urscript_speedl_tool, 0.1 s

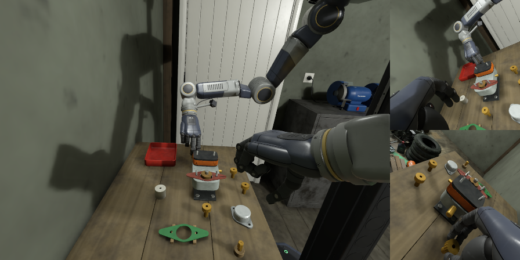R 17 373 668, 0 100 0, 16 0 -99, 17, tips 15 31 124, 24 64 125, 6 64 124, -10 43 56, -22 41 51. L 126 208 277, -17 95 27, 50 31 -81, 55, tips 15 -12 124, 24 -82 125, 6 -82 126, -10 -40 66, -21 -39 60. Base. Camera 430, 2 39 92, 100 -6 0

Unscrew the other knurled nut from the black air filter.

speedl(in_tool([-0.005, 0.002, 0.000, 0.00, 0.00, 0.00]), a=5) # right
rq_move(249) # right
set_thumb([0.000, 0.000, 0.000]) # right
set_index([0.000, 0.000, 0.000]) # right
set_middle([0.000, 0.000, 0.000]) # right
set_ring([0.000, 0.000, 0.000]) # right
set_little([0.000, 0.000, 0.000]) # right
speedl(in_tool([0.000, 0.000, 0.000, 0.00, 0.00, 0.00]), a=5) # left
rq_move(108) # left
set_thumb([0.000, 0.000, 0.000]) # left
set_index([0.000, 0.000, 0.000]) # left
set_middle([0.000, 0.000, 0.000]) # left
set_ring([0.000, 0.000, 0.000]) # left
set_little([0.000, 0.000, 0.000]) # left
set_base([0.000, 0.000, 0.00])
